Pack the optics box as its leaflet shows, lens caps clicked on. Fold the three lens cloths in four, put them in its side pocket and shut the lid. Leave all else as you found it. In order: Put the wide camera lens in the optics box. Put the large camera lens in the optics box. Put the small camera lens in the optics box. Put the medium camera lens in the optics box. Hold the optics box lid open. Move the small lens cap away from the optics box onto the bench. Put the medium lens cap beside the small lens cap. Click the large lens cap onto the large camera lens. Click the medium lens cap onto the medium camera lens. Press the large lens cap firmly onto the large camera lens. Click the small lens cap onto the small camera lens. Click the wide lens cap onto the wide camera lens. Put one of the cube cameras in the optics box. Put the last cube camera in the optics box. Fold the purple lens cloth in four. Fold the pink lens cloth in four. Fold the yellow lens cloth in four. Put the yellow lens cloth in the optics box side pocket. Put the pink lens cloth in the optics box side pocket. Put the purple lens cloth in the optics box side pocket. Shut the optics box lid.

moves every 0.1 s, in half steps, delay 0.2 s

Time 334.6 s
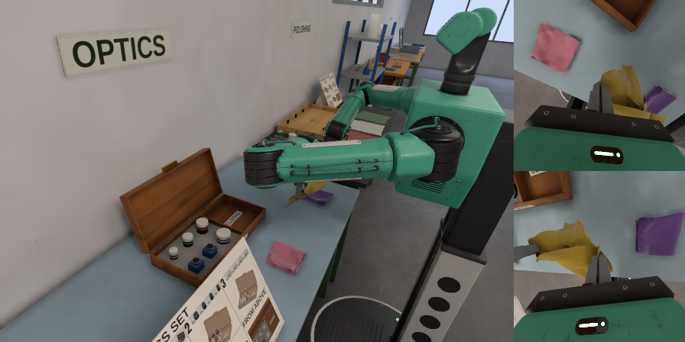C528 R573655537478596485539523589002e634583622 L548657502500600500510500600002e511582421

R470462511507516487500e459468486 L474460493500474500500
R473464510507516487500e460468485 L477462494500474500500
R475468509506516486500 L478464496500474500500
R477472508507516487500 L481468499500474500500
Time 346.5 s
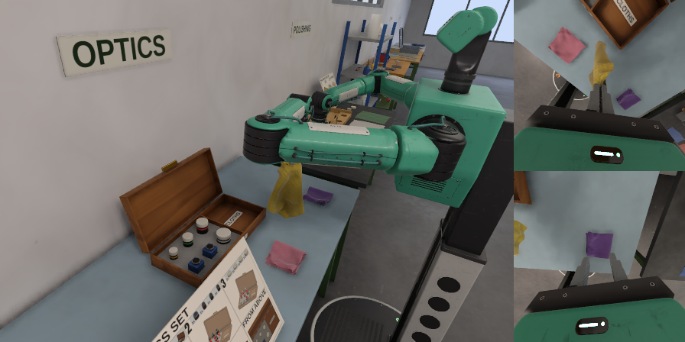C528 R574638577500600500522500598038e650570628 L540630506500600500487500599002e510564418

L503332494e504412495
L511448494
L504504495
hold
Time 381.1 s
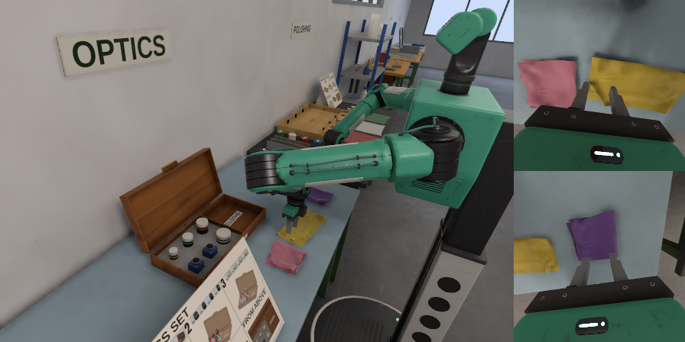C528 R593678571500600500546500589038e657586627 L546691493500600500556499583039e512587421

R485506458500508500500 L514502504496462500500
R481510451500508500500 L515504503496462500494
R478512446500506500500e441520483 L515504503496464502500
R476514442500506500500 L515504503495464503493
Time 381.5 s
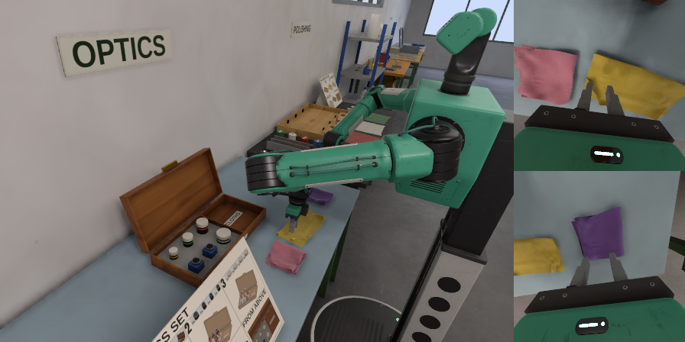C528 R591679566500600500550500587038e652588626 L548692494500600498539502592026e513590423

R476516438500508500500 L514508501494464501500
R478520437498508501500 L515512503496464500495
R476520438498506501500 L515512503496464500500
R475520441500506500500 L514514501496466502500
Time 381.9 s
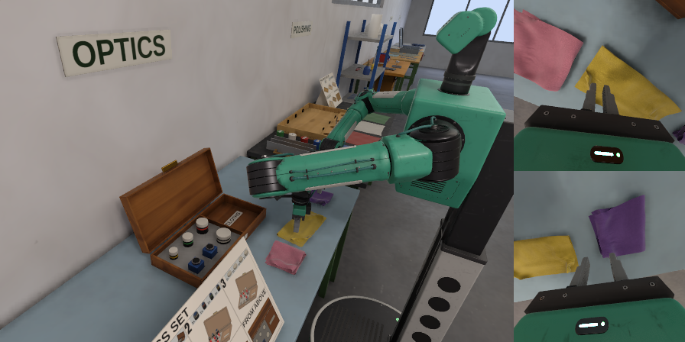C528 R586683553500600500554500584038e639594621 L551693495500600494512506599013e514594425

R478520446501508502500 L510522502498480501500
R482520449499508503500 L504530500
R484516457498506501500 L502526499
R487512466500506500500 L502518499500500500500
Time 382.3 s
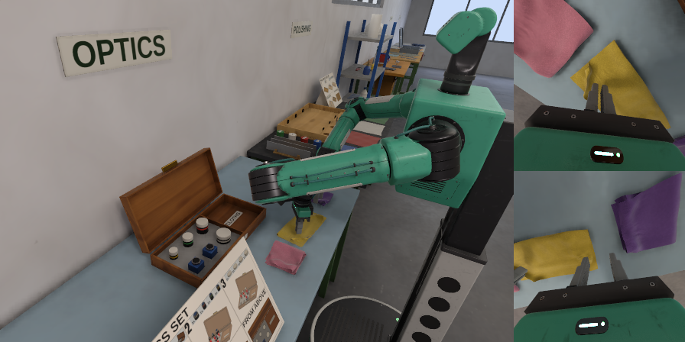C528 R580688540500600500559500581038e628602614 L554697496501600491489509599006e516599427

R494506480 L500508500
hold
hold
hold
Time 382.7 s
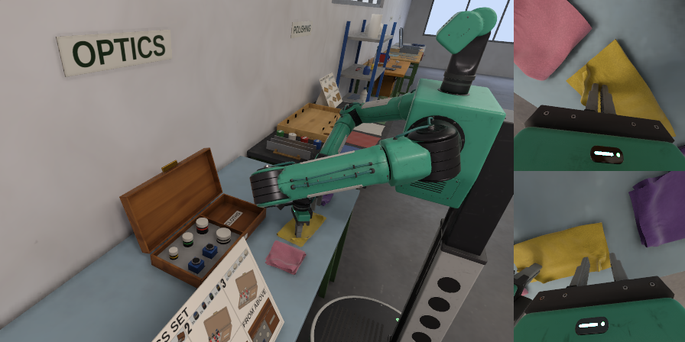C528 R578691533500600500562500578038e622607609 L554701496501600491489509599006e517602428

L501502497
hold
R500498500
hold
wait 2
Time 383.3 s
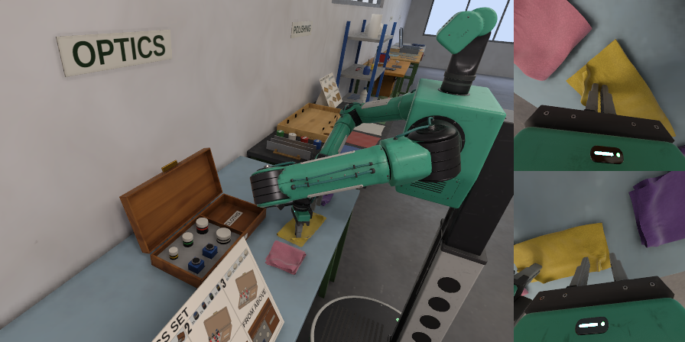C528 R577691533499600500562501578038e622606609 L554701496501600491489509599006e517602428

L502502495500500500510
L502502490500500500519
L501502486501500502500
L502502487503500501509
L501502486504500500500
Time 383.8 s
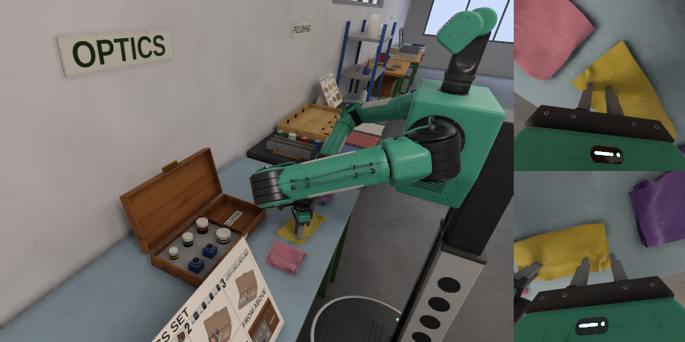C528 R577690533499600500562501578038e622606609 L554701495501600492489508599025e516602427

L501504486504500500509
L503502485503500501500
L504502486501500502509
L502502487500500500500
